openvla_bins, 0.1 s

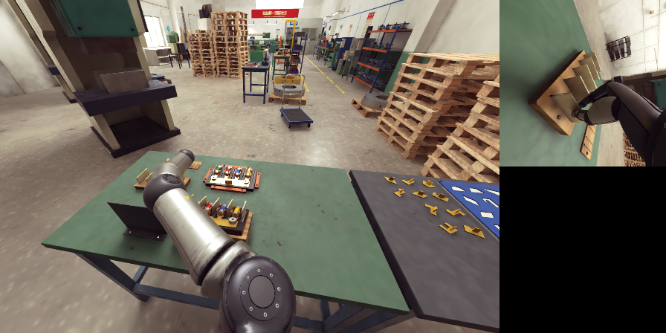R -346 56 814, 3 56 83, -97 -19 17, 0, tips 13 34 105, 14 46 105, 5 37 55, -9 34 50. Base. Head -80 38. Camera 1458, 0 -79 -62

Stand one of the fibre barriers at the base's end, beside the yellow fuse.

129 119 122 128 128 128 0 128 128 128 128 128 128 128 128 128 128 129 127 128 128 128 128 128
